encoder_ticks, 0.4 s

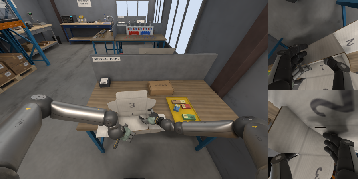R joints 61 45 -115 95 19 -17 -45, 603 -100 47, 69 53 -49, -72 56 -40, 69, tips 0 -47 145, 23 35 146, 0 39 146, -23 40 146. L joints 77 28 -111 117 -56 -43 45, 440 41 62, 36 -18 -92, 56 83 6, 36, tips 0 29 144, 23 -24 145, 0 -25 145, -23 -36 146. Torso joints 811. Base. Camera 137 -3 746, 75 -2 -66, -3 -100 0
2742,2560,743,3131,2269,1850,1534,69,0,-47,145,23,35,146,0,39,146,-23,40,146,2921,2363,787,3384,1416,1560,2558,36,0,29,144,23,-24,145,0,-25,145,-23,-36,146,811,0,0,2048

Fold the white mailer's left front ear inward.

2732,2557,740,3127,2281,1843,1525,67,0,-46,145,23,40,147,0,39,146,-23,40,146,2939,2424,764,3386,1506,1595,2374,37,0,28,143,23,-26,146,0,-27,146,-23,-37,147,811,0,0,2048
